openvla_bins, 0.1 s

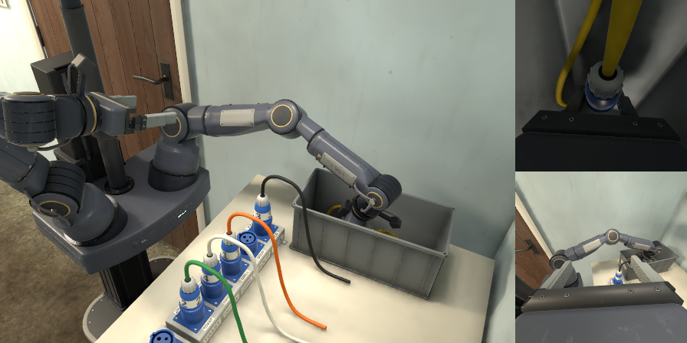R -210 -121 793, 60 -19 77, 78 35 -52, 110. L 235 164 1158, -29 51 81, -45 67 -59, 54. Base. Camera 878, 0 -79 -61

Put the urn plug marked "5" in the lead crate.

128 128 128 128 128 128 255 128 128 128 128 128 128 167 128 128 128
